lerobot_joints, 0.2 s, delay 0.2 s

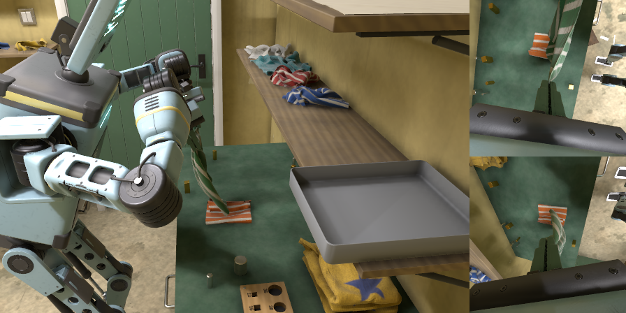R joints 111 40 -61 129 -92 97 165, 406 -109 1136, 34 26 -90, -90 -17 -39, 2. L joints 109 53 -68 132 -91 85 -15, 411 150 1086, 28 -31 -91, -95 3 -31, 2. Torso joints 449. Base. Camera 419 -1055 1600, 9 88 -47, 99 -10 0
{"right_j1.pos": 111.1, "right_j2.pos": 39.7, "right_j3.pos": -60.5, "right_j4.pos": 129.3, "right_j5.pos": -91.8, "right_j6.pos": 97.1, "right_j7.pos": 164.8, "right_grip.pos": 2, "left_j1.pos": 109.0, "left_j2.pos": 52.5, "left_j3.pos": -68.4, "left_j4.pos": 131.6, "left_j5.pos": -91.2, "left_j6.pos": 84.6, "left_j7.pos": -15.1, "left_grip.pos": 2, "t1.pos": 448.7, "forward.pos": 0.0, "left.pos": 0.0, "turn_left.pos": 0.0}

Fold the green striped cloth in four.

{"right_j1.pos": 113.5, "right_j2.pos": 34.5, "right_j3.pos": -60.6, "right_j4.pos": 125.1, "right_j5.pos": -91.1, "right_j6.pos": 97.9, "right_j7.pos": 163.4, "right_grip.pos": 1, "left_j1.pos": 109.1, "left_j2.pos": 56.4, "left_j3.pos": -66.3, "left_j4.pos": 130.0, "left_j5.pos": -87.5, "left_j6.pos": 85.1, "left_j7.pos": -19.0, "left_grip.pos": 0, "t1.pos": 448.7, "forward.pos": 0.0, "left.pos": 0.0, "turn_left.pos": 0.0}
